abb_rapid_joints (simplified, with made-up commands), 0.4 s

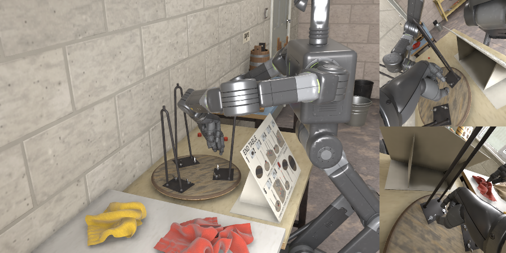R joints 50 36 -64 93 97 -85 -74, 348 -113 119, -12 -3 -99, -54 84 4, 14, tips 15 27 125, 15 67 126, 6 44 74, -10 40 66, -21 39 59. L joints 96 34 -110 99 134 -56 -69, 362 46 234, -11 -2 -99, 44 90 -7, 7, tips 15 -31 124, 16 -63 125, 6 -43 74, -10 -40 66, -21 -40 60. Torso joints 333. Base. Camera 381 1360 818, 5 -93 -37, -100 -4 -4
T_ROB_R: MoveAbsJ [49.5,36.3,-64.2,92.7,97.1,-85.1,-73.8], v10, fine, tool0;
T_ROB_R: g_MoveTo 13.6;
T_ROB_R: Set_thumb [14.9,26.7,124.6];
T_ROB_R: Set_index [15.1,66.9,125.8];
T_ROB_R: Set_middle [6.1,43.7,74.3];
T_ROB_R: Set_ring [-9.9,39.9,66.2];
T_ROB_R: Set_little [-21.2,39.3,59.4];
T_ROB_L: MoveAbsJ [95.8,33.7,-109.9,99.0,133.6,-55.6,-69.5], v10, fine, tool0;
T_ROB_L: g_MoveTo 7.1;
T_ROB_L: Set_thumb [15.0,-31.0,124.2];
T_ROB_L: Set_index [15.6,-63.2,125.3];
T_ROB_L: Set_middle [6.1,-43.0,73.8];
T_ROB_L: Set_ring [-9.7,-40.0,66.2];
T_ROB_L: Set_little [-21.0,-39.5,59.7];
Set_torso [333.1];
Set_base [0.0,0.0,0.0];

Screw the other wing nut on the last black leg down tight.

T_ROB_R: MoveAbsJ [48.4,31.2,-68.2,84.2,92.4,-86.4,-82.7], v150, fine, tool0;
T_ROB_R: g_MoveTo 0.0;
T_ROB_R: Set_thumb [15.5,34.4,122.6];
T_ROB_R: Set_index [16.4,58.0,123.8];
T_ROB_R: Set_middle [6.1,43.8,73.3];
T_ROB_R: Set_ring [-9.9,40.4,65.2];
T_ROB_R: Set_little [-21.1,39.4,58.3];
T_ROB_L: MoveAbsJ [95.8,33.7,-109.9,99.1,133.6,-55.5,-69.5], v10, fine, tool0;
T_ROB_L: Set_thumb [15.0,-30.4,124.5];
T_ROB_L: Set_index [15.2,-62.7,125.3];
T_ROB_L: Set_middle [6.0,-43.0,73.9];
T_ROB_L: Set_ring [-9.8,-40.0,65.9];
T_ROB_L: Set_little [-21.0,-39.7,59.5];
Set_base [0.1,-0.1,0.0];
